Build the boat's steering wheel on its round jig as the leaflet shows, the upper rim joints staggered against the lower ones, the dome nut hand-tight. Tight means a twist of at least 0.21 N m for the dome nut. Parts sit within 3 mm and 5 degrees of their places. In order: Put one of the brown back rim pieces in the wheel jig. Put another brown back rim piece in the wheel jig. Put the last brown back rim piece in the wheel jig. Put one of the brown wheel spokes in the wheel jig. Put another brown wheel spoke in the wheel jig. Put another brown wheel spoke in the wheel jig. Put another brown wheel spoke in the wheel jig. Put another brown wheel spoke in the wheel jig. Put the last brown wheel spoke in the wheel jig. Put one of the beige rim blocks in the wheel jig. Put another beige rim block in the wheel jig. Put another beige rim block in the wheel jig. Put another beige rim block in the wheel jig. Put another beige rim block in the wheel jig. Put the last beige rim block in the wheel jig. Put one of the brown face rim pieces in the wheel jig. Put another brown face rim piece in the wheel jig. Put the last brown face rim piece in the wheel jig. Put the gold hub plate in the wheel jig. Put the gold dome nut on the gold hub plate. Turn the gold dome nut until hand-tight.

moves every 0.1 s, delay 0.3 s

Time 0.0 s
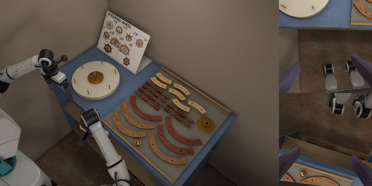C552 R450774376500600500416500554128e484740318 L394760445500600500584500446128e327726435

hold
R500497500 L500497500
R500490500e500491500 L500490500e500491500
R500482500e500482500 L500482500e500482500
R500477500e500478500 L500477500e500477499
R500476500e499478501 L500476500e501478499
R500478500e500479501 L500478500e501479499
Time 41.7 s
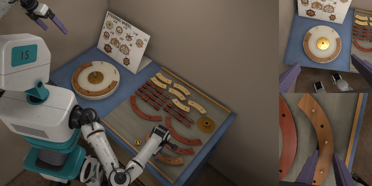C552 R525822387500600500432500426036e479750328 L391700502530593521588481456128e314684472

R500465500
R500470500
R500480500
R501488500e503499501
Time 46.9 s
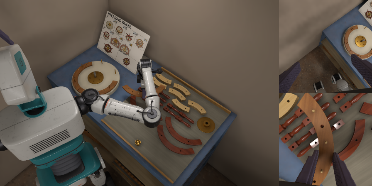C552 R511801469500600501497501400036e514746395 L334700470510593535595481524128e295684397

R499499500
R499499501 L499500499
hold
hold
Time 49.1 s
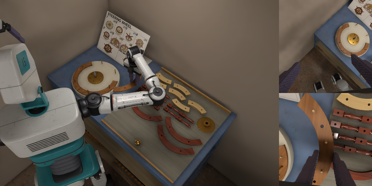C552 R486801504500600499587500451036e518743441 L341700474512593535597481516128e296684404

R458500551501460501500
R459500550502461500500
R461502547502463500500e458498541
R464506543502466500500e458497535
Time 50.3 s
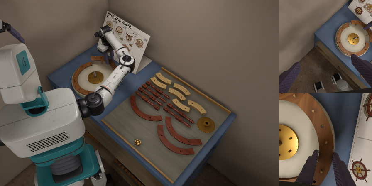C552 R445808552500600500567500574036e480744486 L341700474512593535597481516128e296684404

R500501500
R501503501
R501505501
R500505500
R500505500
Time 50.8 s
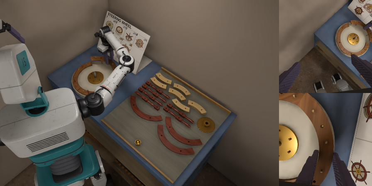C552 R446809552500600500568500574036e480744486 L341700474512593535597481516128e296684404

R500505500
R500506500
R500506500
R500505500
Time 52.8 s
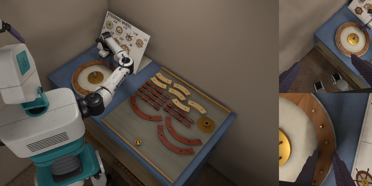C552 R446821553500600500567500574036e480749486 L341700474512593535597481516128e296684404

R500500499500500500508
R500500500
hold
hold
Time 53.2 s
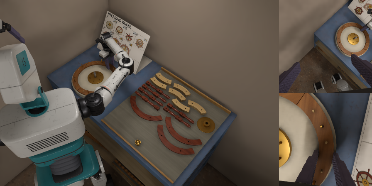C552 R446821553500600500567500574036e480749486 L341700474512593535597481516128e296684404

hold
R500498500
R500494500
R500486500
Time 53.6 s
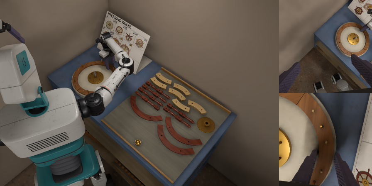C552 R446821553500600500567500574044e480749486 L341700474512593535597481516128e296684404

R501475499
R503467497500500500485
R509465491
R516469484
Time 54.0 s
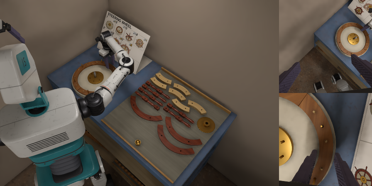C552 R446815552500600500567500574044e480746486 L341700474512593535597481516128e296684404

R524479477
R532488470
R538496462
R542499456
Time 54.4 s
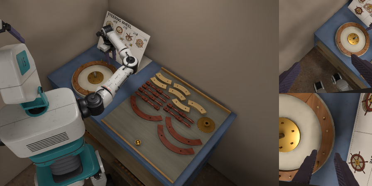C552 R453802546500600501567499574028e489742480 L341700474513593535597481516128e296684404

R544501453
R544500453
R544500453
R543501452
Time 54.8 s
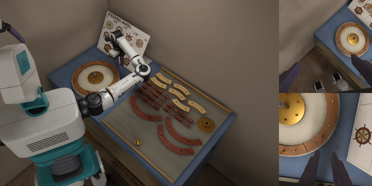C552 R471801528500600501567499574029e507743462 L341700474513593534597481516128e296684404

R543503451e521502444
R542506452e515505443 Le501502500
R539513454e511503444
R535518458e506500448
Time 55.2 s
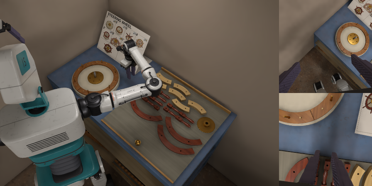C552 R490801507500600501567499574029e519742438 L341700474513593534597481516128e297684404

R529521465e502501458
R522520473e499502469 Le500501500
R514515483
R508509490
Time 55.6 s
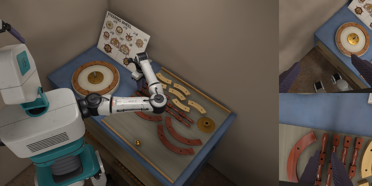C552 R505808489500600500567500574029e522744415 L341700474512593535597481516128e297684405

R504504495
hold
hold
hold
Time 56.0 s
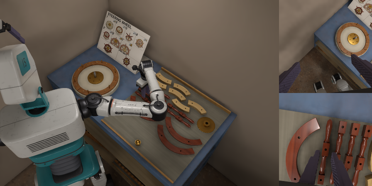C552 R509813483500600500567500574029e521744409 L341700474512593535597481516128e297684405

R500503500
R500508500
R500514501
R500519500
R500521500
R500521500e500504501 Le499500500
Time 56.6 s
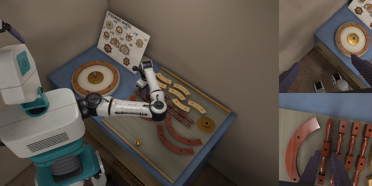C552 R509815483500600500567500574029e521744410 L341700474512593535597481516128e297684405

R500516500
R499510501
hold
hold
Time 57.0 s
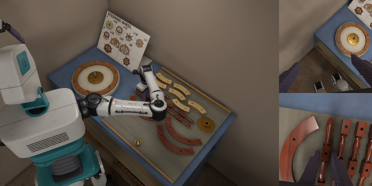C552 R509824483500600500567500574029e521744411 L341700474512593535597481516128e296684405

R500500500500501500471
hold
hold
hold
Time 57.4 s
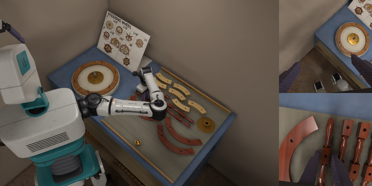C552 R509826484500600500568500574029e521744411 L341700474512593535597481516128e296684405

hold
hold
hold
hold
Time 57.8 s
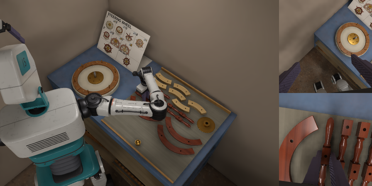C552 R509826484500600500568500573019e521744411 L341700474512593535597481516128e296684405

R500494499
R500487500
R497476502
R492466506
R483460512e501501513
R474460518e502502524
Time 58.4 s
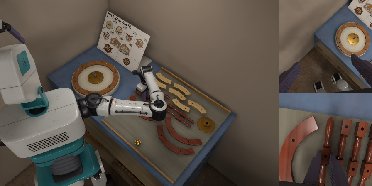C552 R508820484500600500568500573019e521744410 L341700474512593535597481516128e296684405

R464467525e500500539
R456477530
R450487535500499500500
R446495536
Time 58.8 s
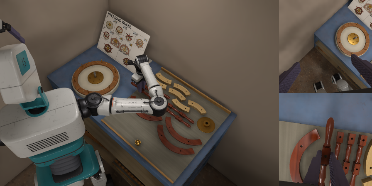C552 R498803491500600500568500573019e522744421 L341700474512593535597481516128e296684405

R445499536
R444500535
R444500535
R444500535
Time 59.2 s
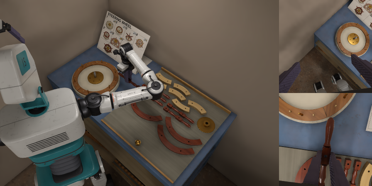C552 R475800507501600499568500574019e516742446 L341700474512593535597481516128e296684405

R444500534e463498549 Le500500499
R444500533e458496545
R443499533501500500500
R442500532
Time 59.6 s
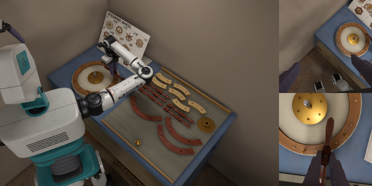C552 R450800522501600499568500574019e502742469 L341700474512593535597481516128e296684404

R442500532
R443500531
R446500529
R450500526
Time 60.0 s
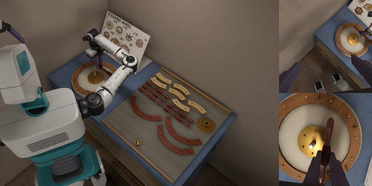C552 R424800536501600499568500574019e479741487 L341700474512593535597481516128e297684404

R459502521
R468506517
R480512512
R490517507
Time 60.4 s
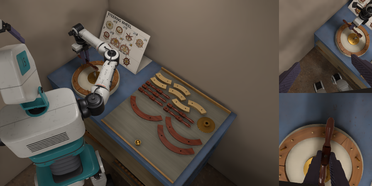C552 R402800546501600499568500574019e454741494 L341700474512593535597481516128e297684404

R497515503
R499509501
R500504500
hold
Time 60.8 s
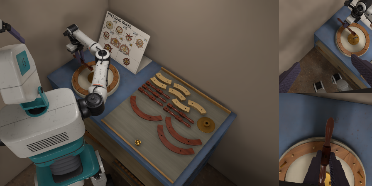C552 R396806550501600499568500574019e447743495 L341700474512593535597481516128e297684404

R501500500
hold
hold
R500502500
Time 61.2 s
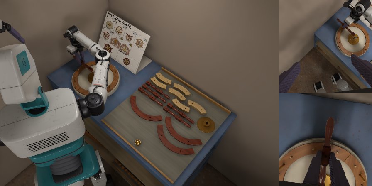C552 R396807550501600500568500574019e447744495 L341700474512593535597481516128e296684404

R500504500
R500506500
R500506500
R500506500
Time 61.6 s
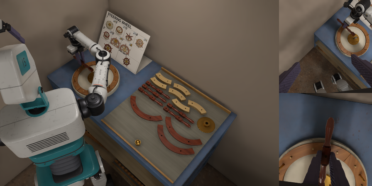C552 R396808550501600500568500574019e447744495 L341700474512593535597481516128e296684404

R500506500
R500506500
R500506500
R500505500
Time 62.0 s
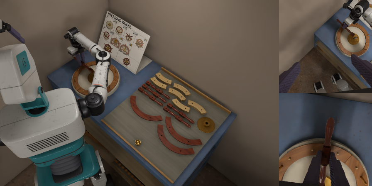C552 R396811550501600500568500574019e447745495 L341700474512593535597481516128e296684404

R500505500
R500505500
R500506500
R500506500
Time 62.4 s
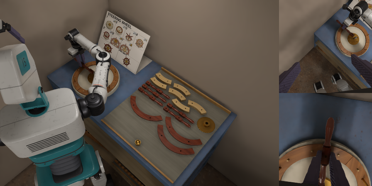C552 R396813550501600500568500574019e447746495 L341700474512593535597481516128e296684404

R500506500
R500506500
R500505500
R500503500
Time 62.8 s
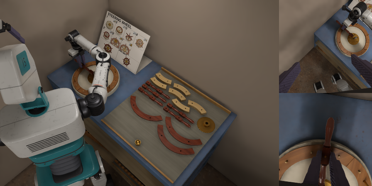C552 R396816550501600500568500574019e447748495 L341700474512593535597481516128e296684404

hold
hold
R500500500500500500515
R500500500500500500508
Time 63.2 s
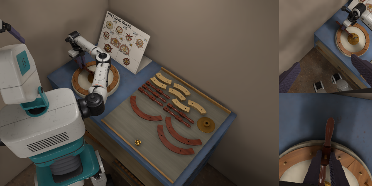C552 R396817550501600500568500574019e447748495 L341700474512593535597481516128e296684404

hold
hold
hold
hold
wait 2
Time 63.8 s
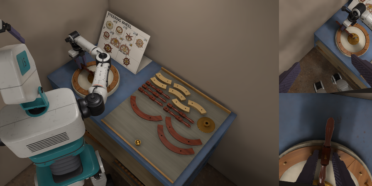C552 R396817550501600500568500574027e447748495 L341700474512593535597481516128e296684404

R500497500
R500492500
R502483499
R504473498
R511469496
R520471492
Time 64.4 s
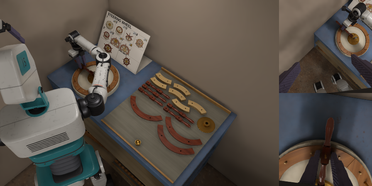C552 R396815550501600500568500574027e448747495 L341700474512593535597481516128e296684404

R531479488
R541489484
R548496479
R554499476
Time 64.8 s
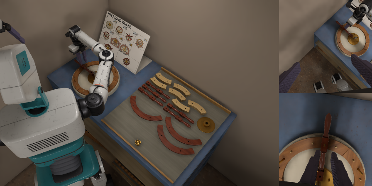C552 R403802547500600500568499574027e458742494 L341700474513593535597481516128e296684404

R558500474e555500475
R558501473e552499470
R558501473e548501467
R558501472e544501463
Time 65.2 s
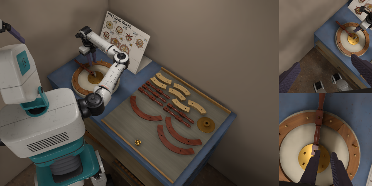C552 R425800538500600501568499574027e482742485 L341700474513593535597481516128e296684404

R558500472
R557500471
R557500471
R557500470
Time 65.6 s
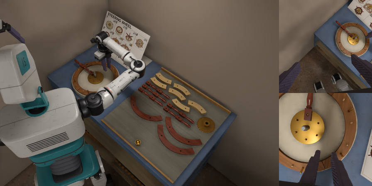C552 R450801526500600501568499574027e503742468 L341700474513593535597481516128e296684404

R556500470
R555500470
R555500469e516502452
R555500468e512503452
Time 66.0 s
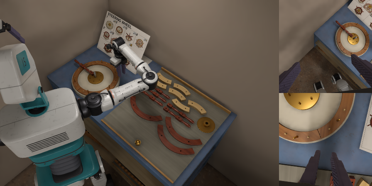C552 R475800513500600501568499574027e516742447 L341700474513593534597481516128e296684404

R555500468e509503454
R555500468e504502457
R554501467e501502460
R554500466e499502463
